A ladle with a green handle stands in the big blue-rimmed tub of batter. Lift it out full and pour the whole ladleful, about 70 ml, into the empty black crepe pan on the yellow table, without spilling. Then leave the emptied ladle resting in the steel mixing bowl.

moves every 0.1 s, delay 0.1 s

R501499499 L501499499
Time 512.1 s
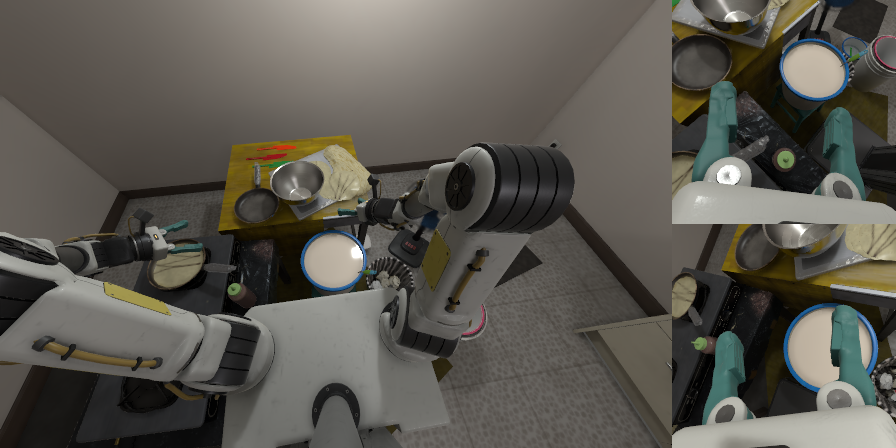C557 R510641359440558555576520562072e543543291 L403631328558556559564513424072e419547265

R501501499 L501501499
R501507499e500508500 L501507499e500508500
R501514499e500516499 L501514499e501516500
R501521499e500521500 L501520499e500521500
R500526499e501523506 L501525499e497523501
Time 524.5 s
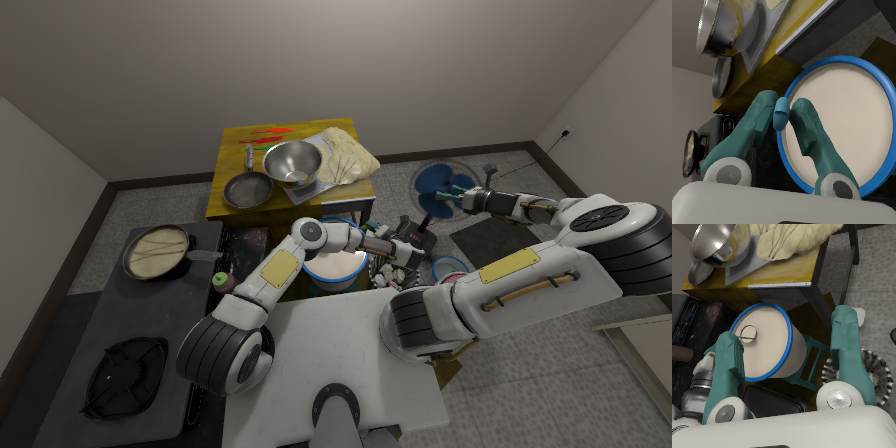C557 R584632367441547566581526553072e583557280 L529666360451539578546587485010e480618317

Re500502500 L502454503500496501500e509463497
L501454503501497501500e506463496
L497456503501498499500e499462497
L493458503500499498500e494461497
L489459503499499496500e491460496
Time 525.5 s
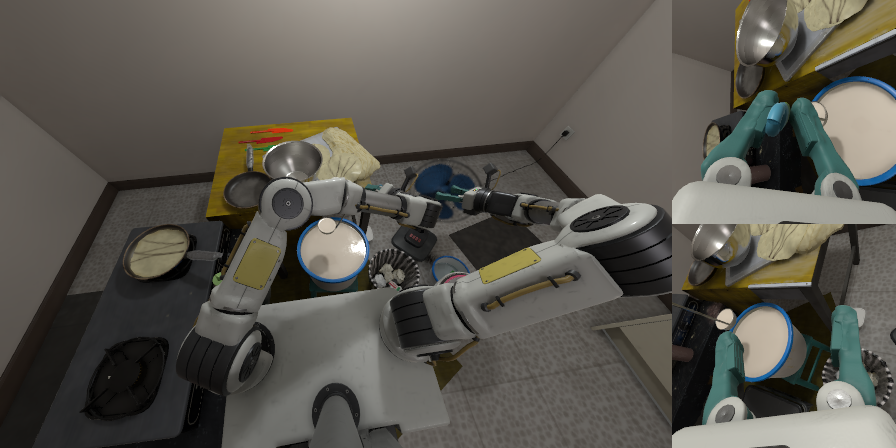C557 R584633367441547566581526553072e583558280 L524625364450546574555582486010e475578313

L499489499501500500500e501493496
L499494500e502498498
L499497499
hold
L499498498500500501500
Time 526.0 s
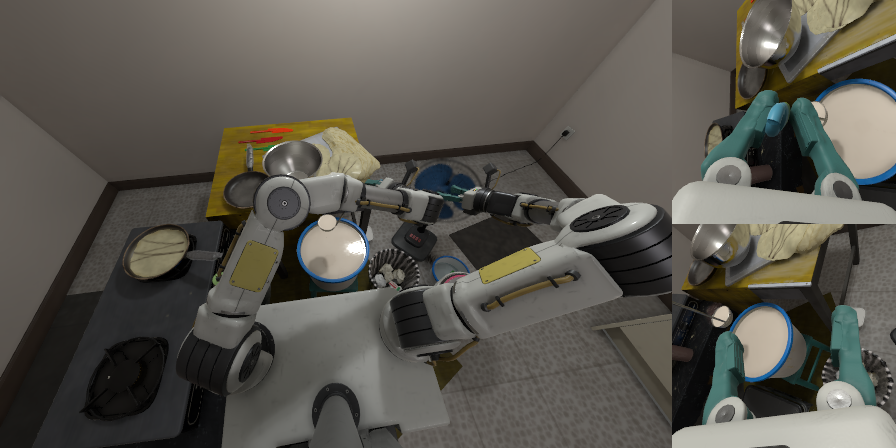C557 R584633367441547566581526553072e583558280 L523622364451546574556582486010e474574311

hold
L499499499
hold
hold
hold
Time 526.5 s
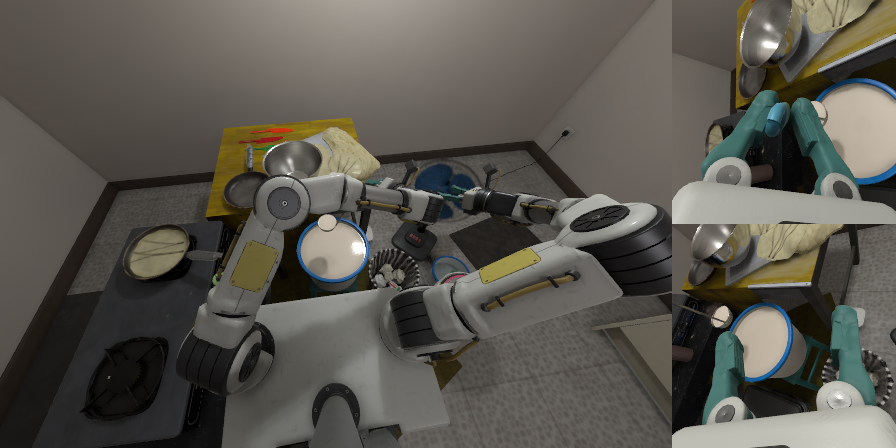C557 R584633367441547566581526553072e583558280 L523622364451547573556582486010e475574311

hold
hold
hold
hold
hold
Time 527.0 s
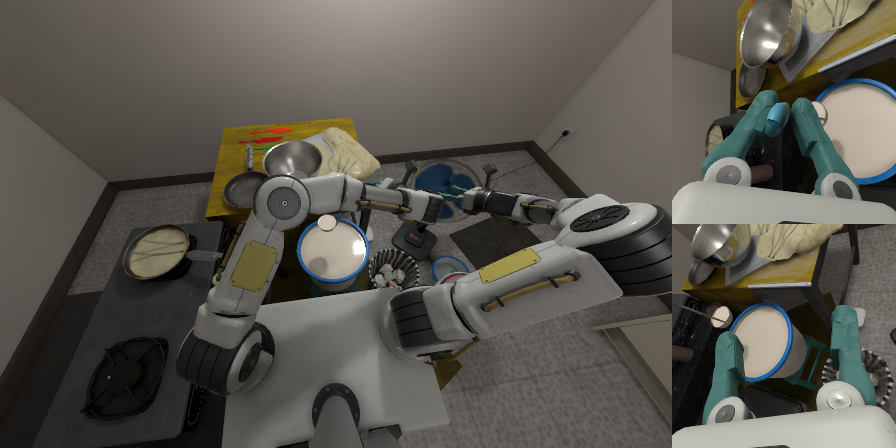C557 R584633367441547566581526553072e583558280 L523622364451547573556582486010e475574311

L498498499
L496498499
L492497499
L488497499501500501500
L480496499501499501500
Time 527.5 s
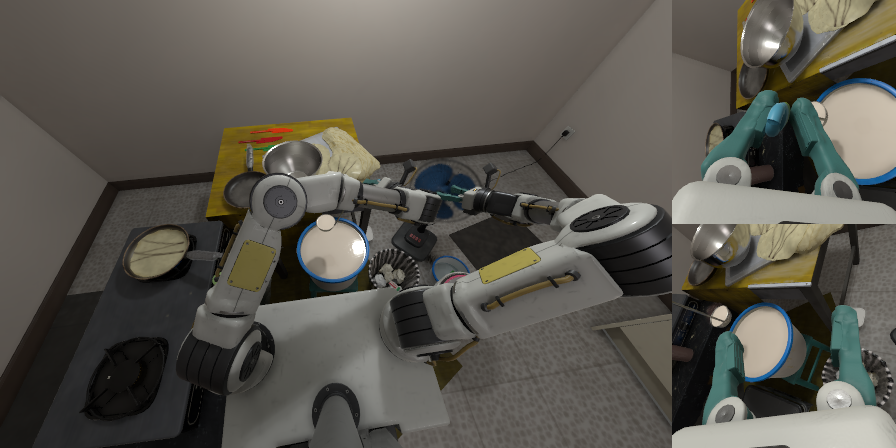C557 R584633367441547566581526553072e583558280 L521621364451546574556582486010e473573311

L473495500501498501500
L466493503502498501500
L461492505502497501500
L457492507502497501500
L454493510502497500500
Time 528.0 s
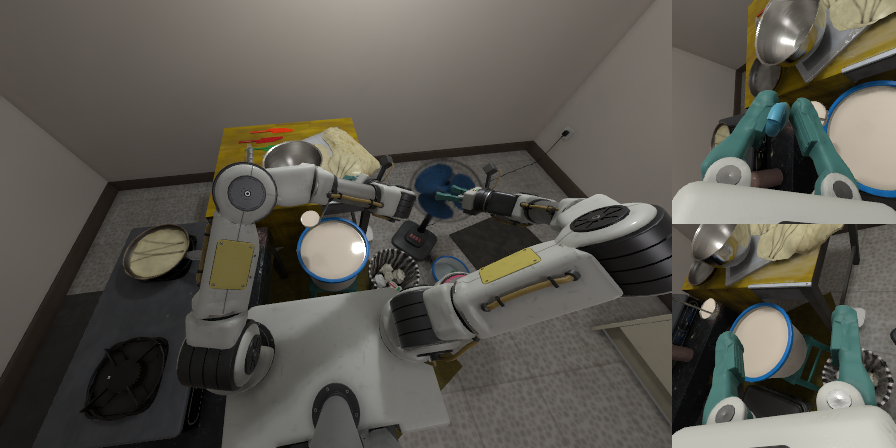C557 R584633367441547566581526553072e583558280 L505619366449544573556582490010e462566310

L453495513
L454495515501500501500
L455496517
L455497519500501502500e473493491
L457497520
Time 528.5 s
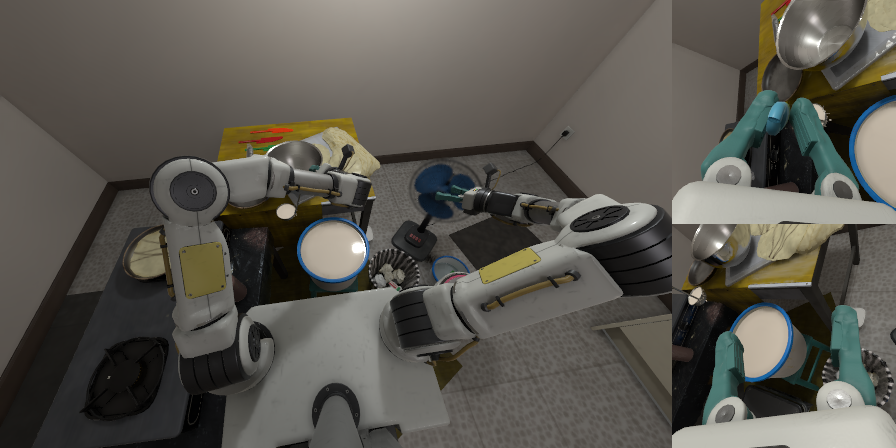C557 R584633367441547566581526553072e584558280 L481617375448543574557582492010e447558304

L458497522500501501500
L459498524
L460499525501501501500
L463500526
L465500526
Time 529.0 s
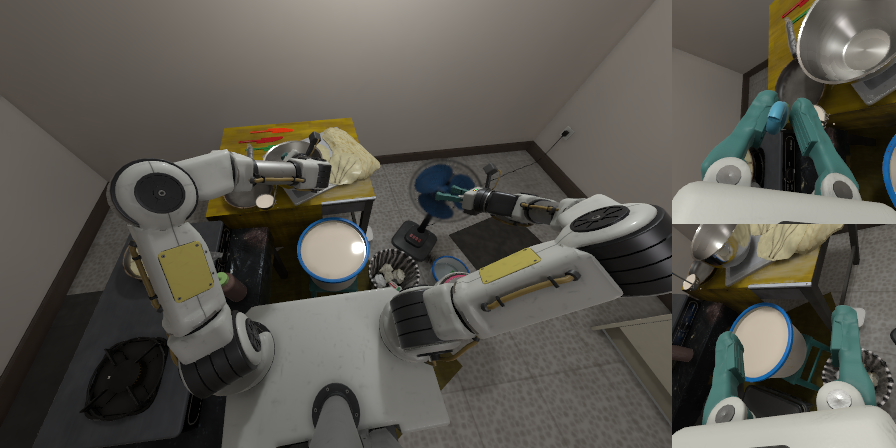C557 R584633367441547566581526553072e584558280 L459617388449543574556582491010e436558301

L469500524500501501500
L473500521
L479500517501501500500
L483499514
L489499510
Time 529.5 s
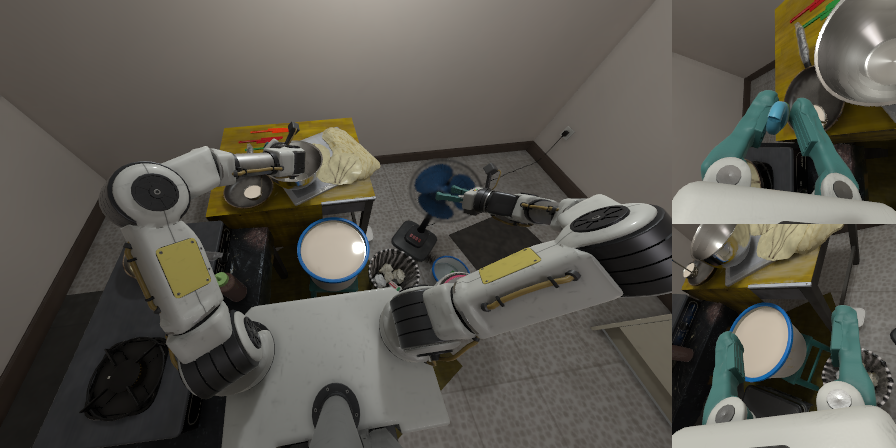C557 R584633367441547566581526553072e584558280 L445618400450543575556582490010e430561303

L492499507
L495499503500500501500
hold
hold
hold
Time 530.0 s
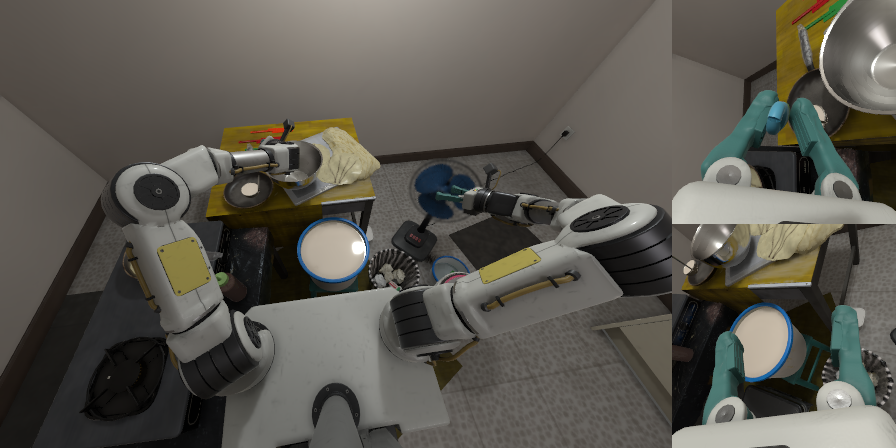C557 R584633367441547566581526553072e584558280 L442618403450544575556582490010e429562304

hold
L498498500500500500500
L496496502500499498500
L491491507499497495500
L485488511498494492500
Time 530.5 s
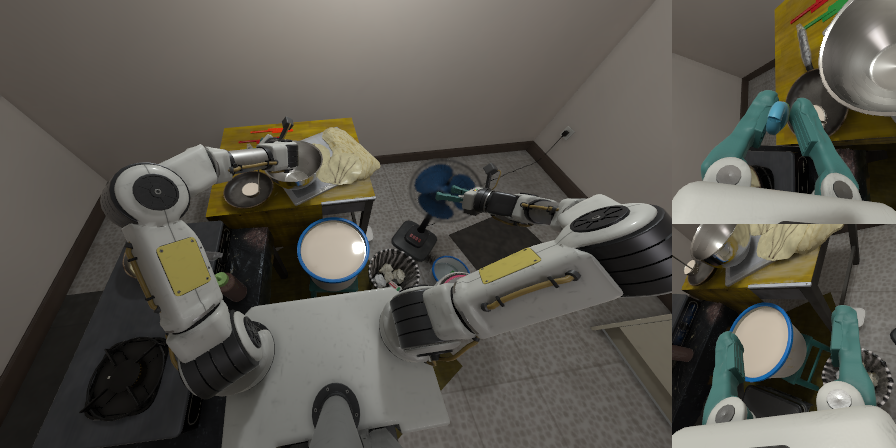C557 R584633367441547566581526553072e584558280 L441617404451546574559580490010e429563304

L478485514498492489500
L473483516498491486500
L470484515498491484500
L468485514498490483500
L466488511499490484500
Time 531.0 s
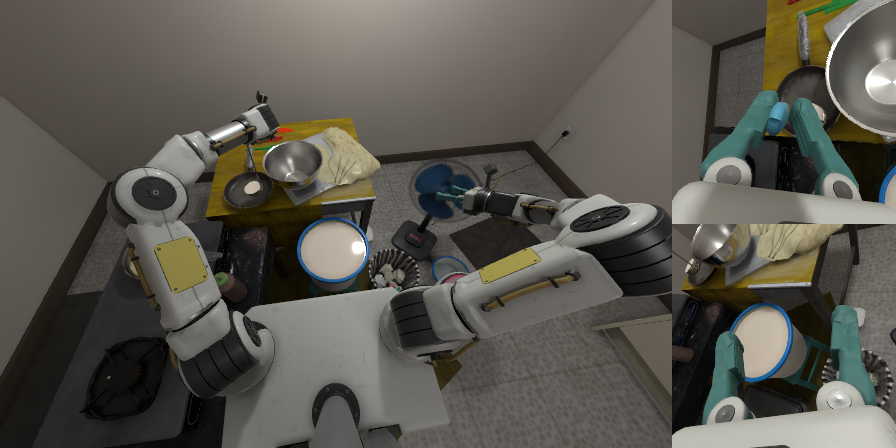C557 R584633367441547566581526553072e584558280 L429610412454562563578562497010e426567306

L466490509500490484500
L465491506501490484500
L464493503501489484500
L464496500501489483500
L464498498502490483500
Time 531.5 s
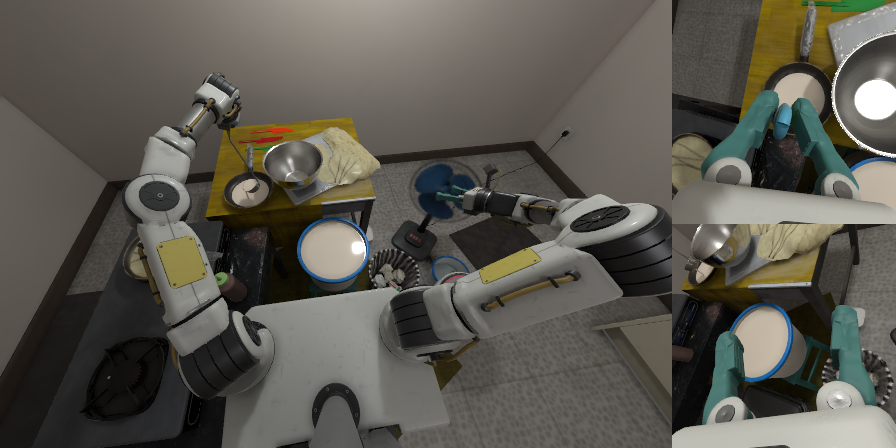C557 R584633367441547566581526553072e584558280 L410606417464576555593535513010e422575310

L464500495503490483500
L464502492503490483500
L464504489504490483500
L466506487505489483500
L467507485505489483500
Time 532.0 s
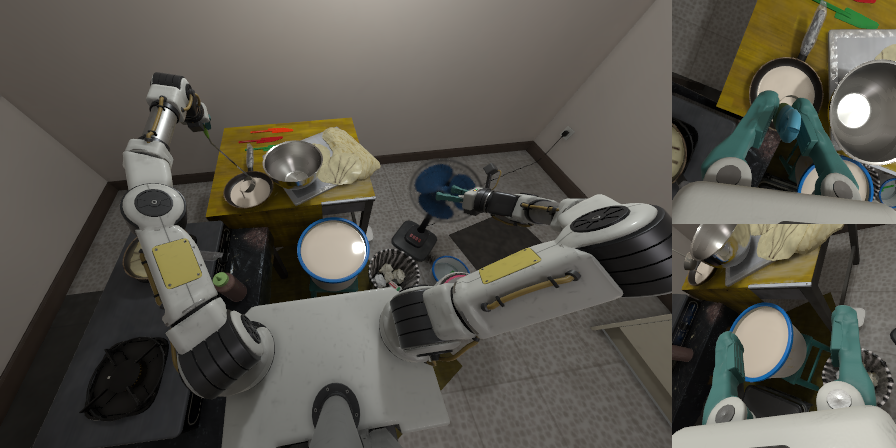C557 R584633367441547566581526553072e584558280 L392608414479582554595503532009e417581310

L468509482505490483500
L470511480506490484500
L472512479507490484500
L475514477507490484500
L476515476508490484500
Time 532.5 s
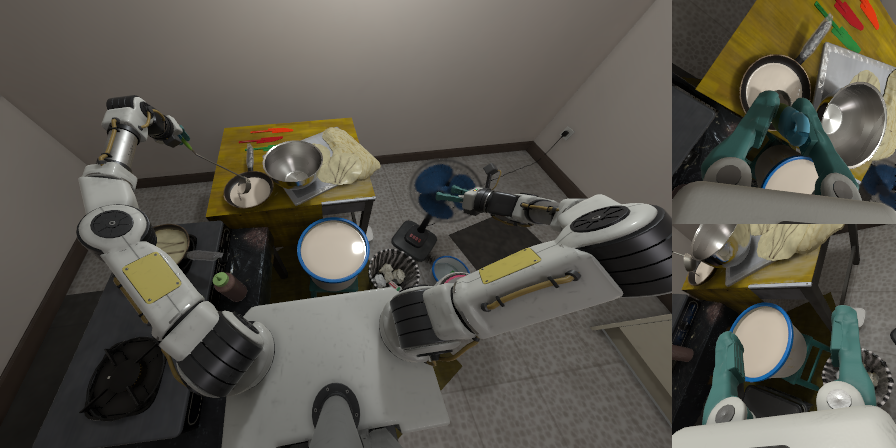C557 R584633367441547566581526553072e584558280 L376614405493580560583472548009e404584301

L478517475509490485500
L481518474509490485500
L484519473510490485500
L486521473510491486500
L489522472511491486500
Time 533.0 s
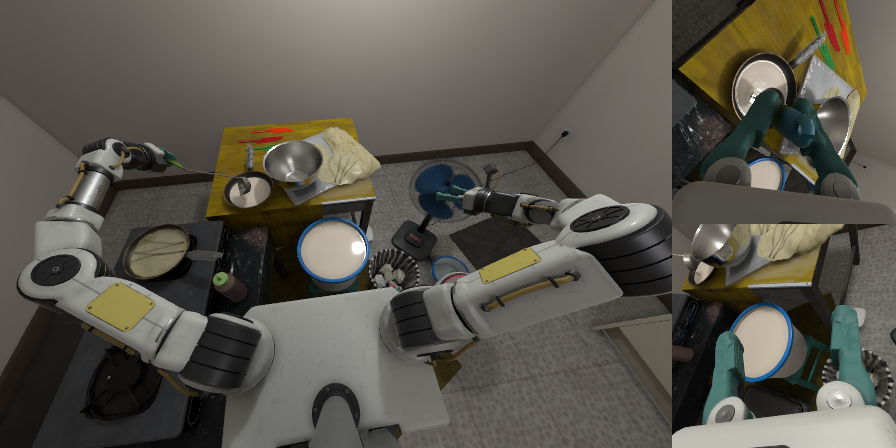C557 R584633367441547566581526553072e584558280 L365624392501569572561443554009e390589282

L491522472511490486500
L494523471512490487500
L497525470512490488500
L500524472512491489500
L502524474512492489500
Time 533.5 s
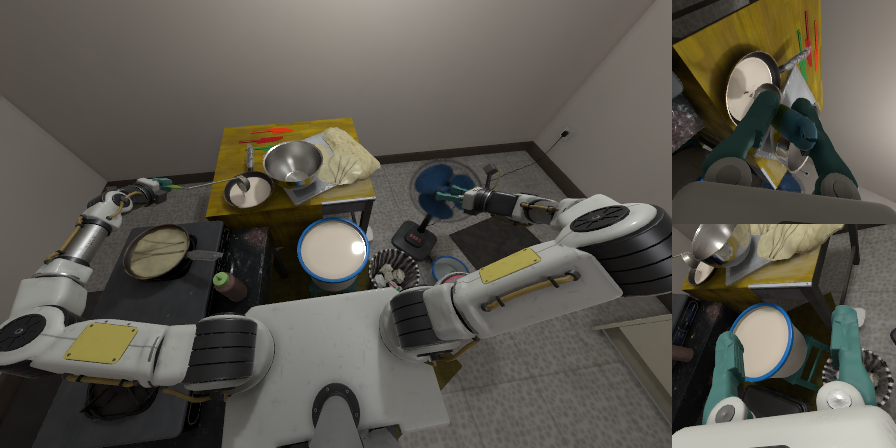C557 R584633367441547566581526553072e584558281 L362637377501553585536420549009e383597260

L504519479510493491500
L504515484508494494500
L503509490505497497500
L502504494502499498500
hold
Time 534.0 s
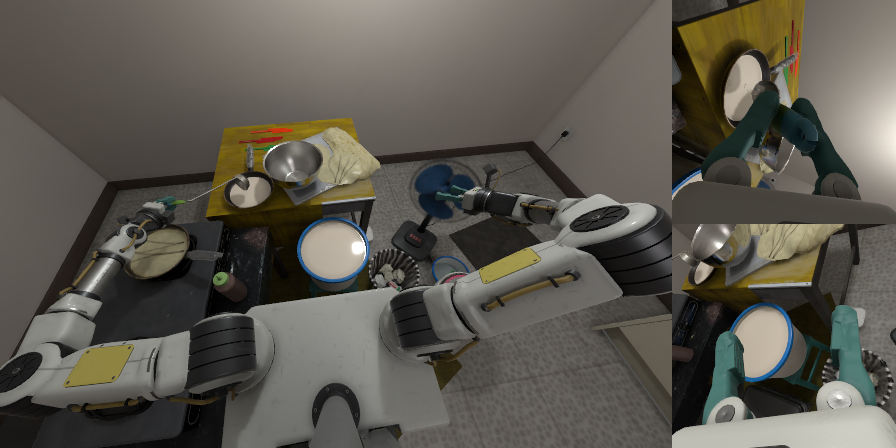C557 R584633367441547566581526553072e584558281 L363646369497540592521411540009e383606248

L500499499501500499500
hold
hold
hold
hold
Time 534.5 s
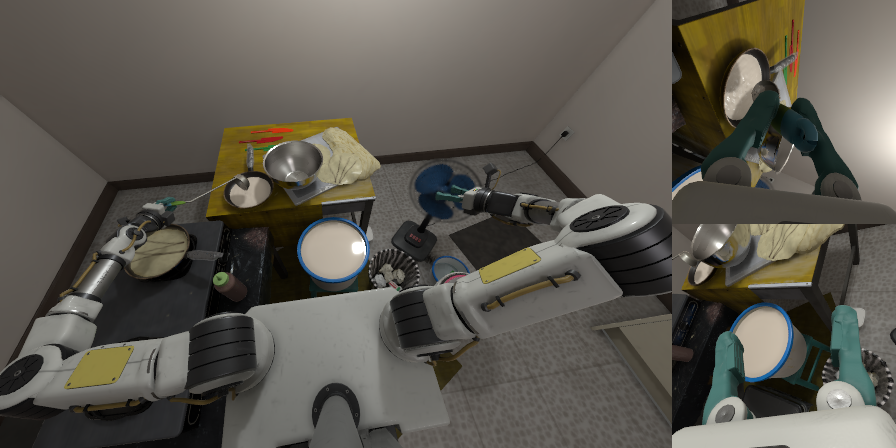C557 R584633367441547566581526553072e584558281 L363646368497540592520410540009e383607247

L502499499
hold
hold
hold
hold
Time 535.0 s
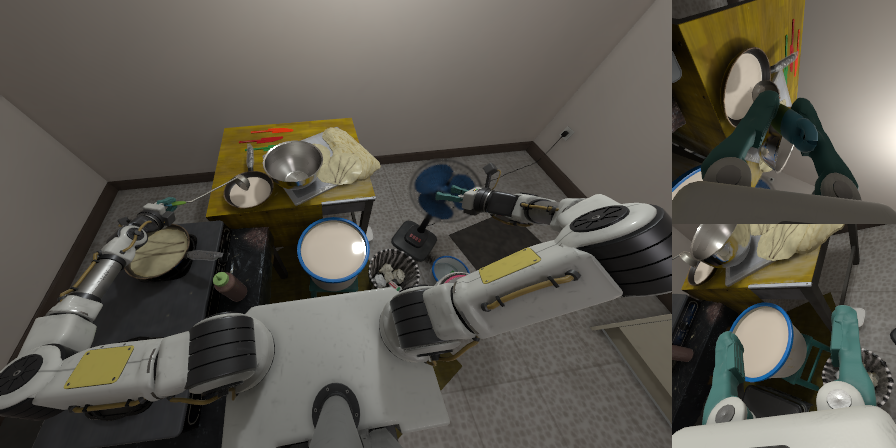C557 R584633367441547566581526553072e584558281 L363646368497540592520411540009e383607247

hold
L500495501500500500500
L500489503499501501500
L499478509496504503500
L498465516493507506500
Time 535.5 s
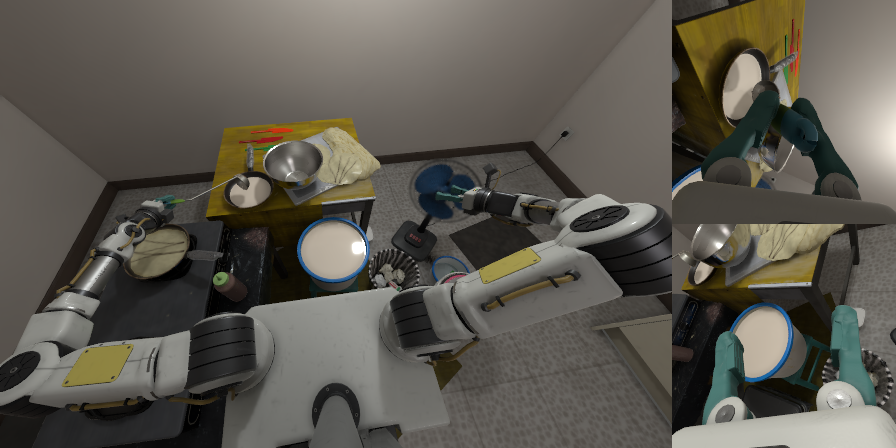C557 R584633367441547566581526553072e584558281 L363644370498542591522412541009e383605248

L499453523490509509500
L502445527489511511500
L508442529488512512500
L514442529488512514500
L520445529488512516500
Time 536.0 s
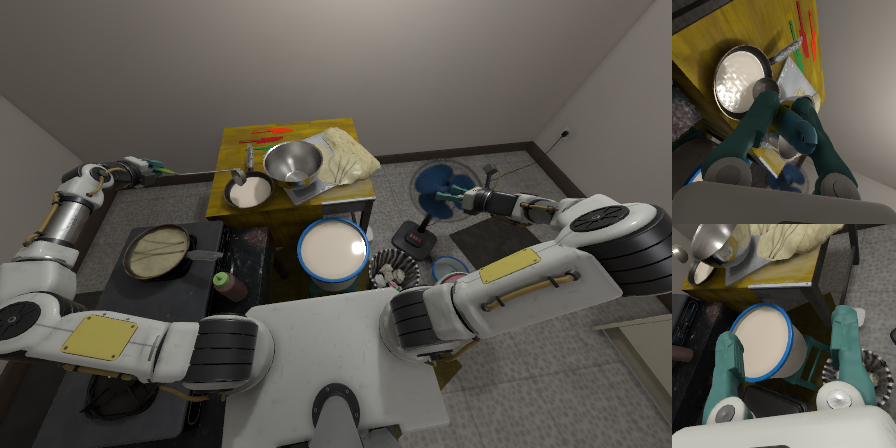C557 R584633367442547566581526553072e584558281 L364618383505561579547429552009e385591265

L524449528488512517500
L530454526488512518500
L535457525489512520500
L540461523490512521500
L544465521490512521500
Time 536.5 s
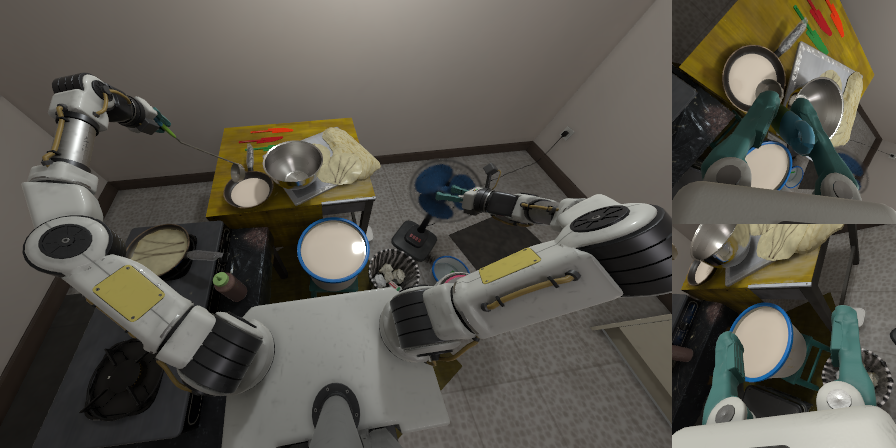C557 R584633367442547566581526553072e584558280 L380593398497578563578462550009e399577290

L548470518491512521500
L551474517492512522500
L554479515493512522500
L557483512494512522500
L559488509496512522500
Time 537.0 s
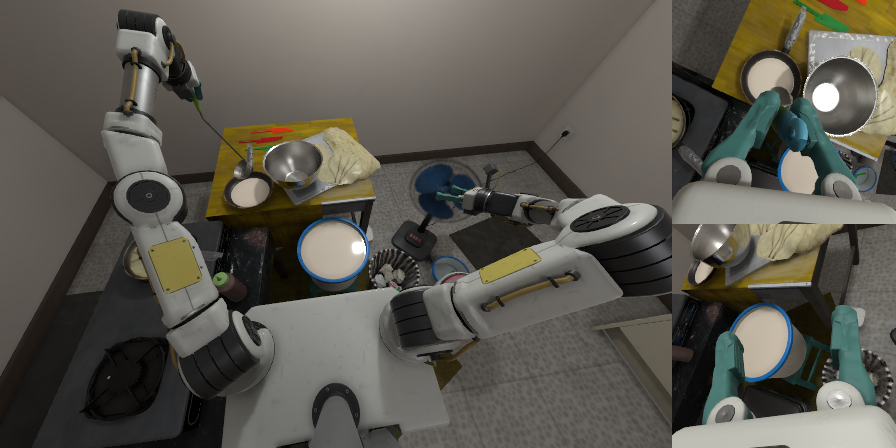C557 R584633367442547566581526553072e584558280 L406579407478582553595504532008e424571308

L560493507497512522500
L560497506497512523500
L560501504498512522500
L561506502499513522500
L560511500500513522500
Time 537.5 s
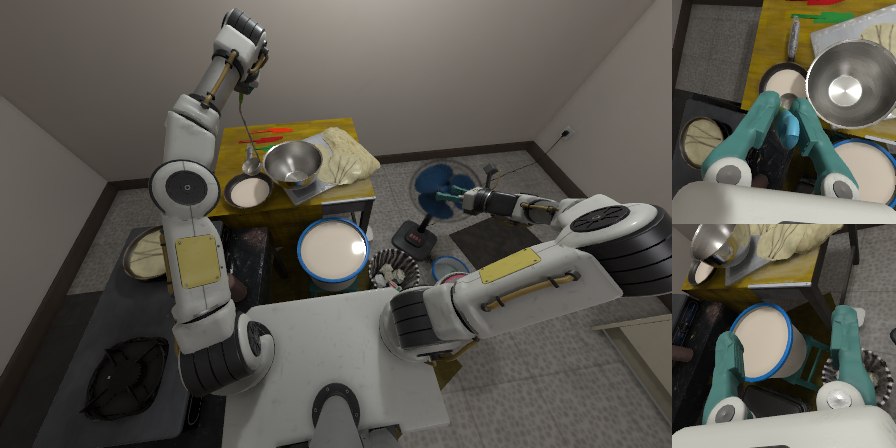C557 R584633367441547566581526553072e584558280 L439577411458571556589545510008e438567310

L559516499501512523500
L557520499502512522500
L555526498503512522500
L551531497504512522500
L548537497505512521500
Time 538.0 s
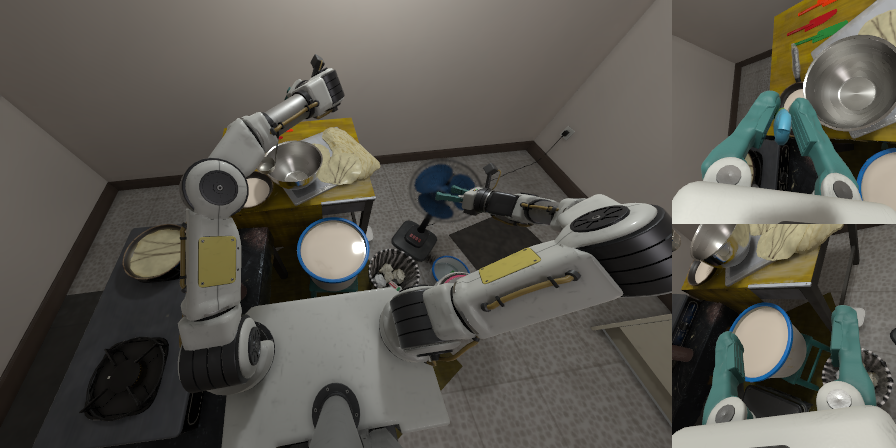C557 R584633367441547566581526553072e584558280 L470588411446548569563577495008e449566311

L546544498505512519500
L541551498505512517500
L535555499506511516500
L528559500506510514500
L523561501506509512500
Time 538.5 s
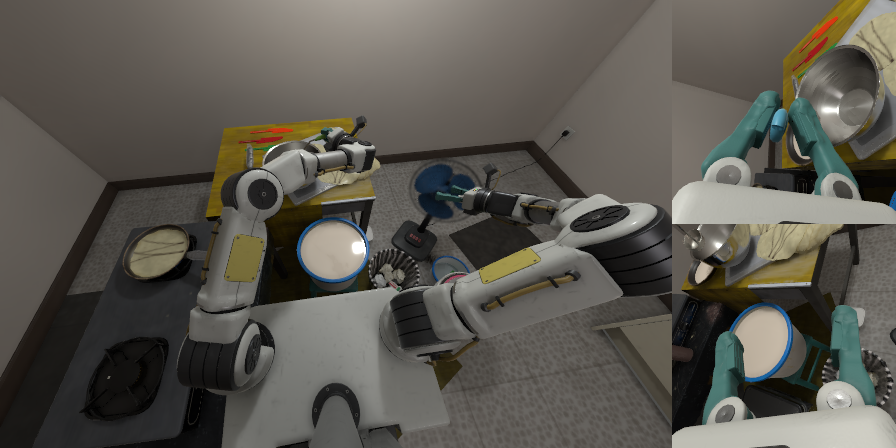C557 R584633367441547566581526553072e583558280 L492615411450523584533594494008e461576316

L516558504504507509500
L510554508502504505500
L504545508501502502500
L501537505
L499527503
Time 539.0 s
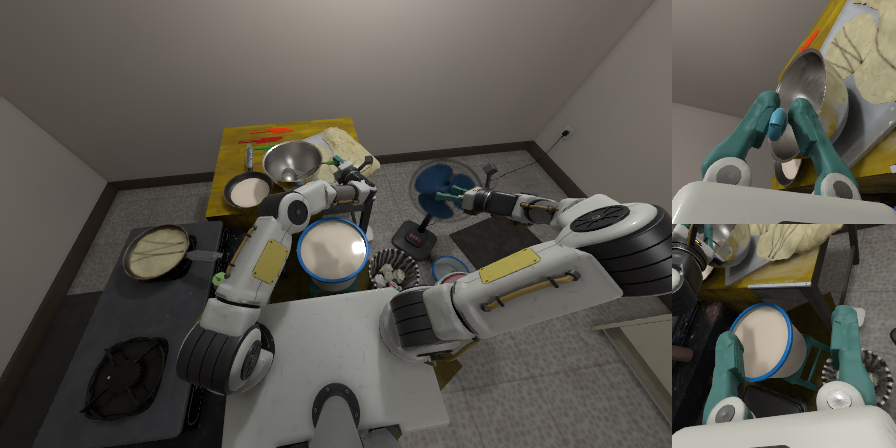C557 R584633367441547566581526553072e583558280 L499643414456513589522598496008e471596321

L498517501
L498509499
L498504499
hold
L499499499
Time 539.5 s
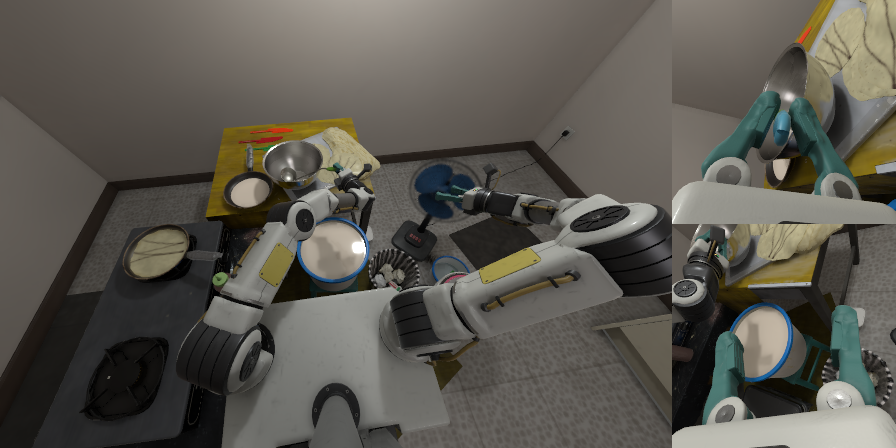C557 R584633367441547566581526553072e583558280 L499651415456513589521598497007e473604321

hold
hold
hold
hold
L498498498
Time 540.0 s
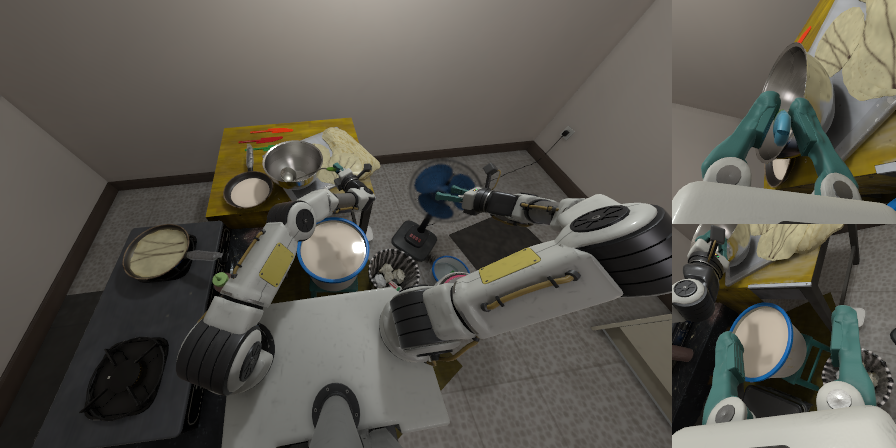C557 R584633367441547566581526553072e583558280 L499651415456513589522598496007e473604321

hold
hold
L499499499
hold
hold
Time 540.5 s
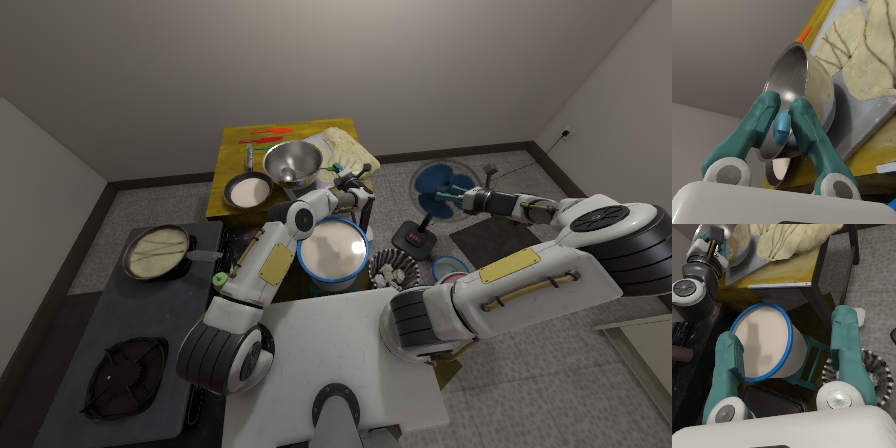C557 R584633367441547566581526553072e583558280 L499651415456513589522598496007e473604321

L499501498500499500514
L499503498500499500536
L499506499
L499507499501500500540
L499507499500500500540
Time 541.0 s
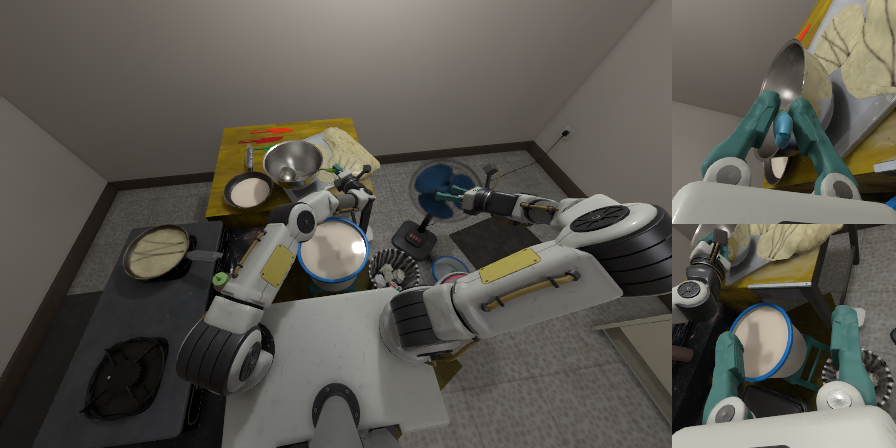C557 R584633367441547566581526553072e583558280 L499653415455513588522598497013e474605321

L499505498500500500534
L500503497
L502500494
L505497488
L508495482
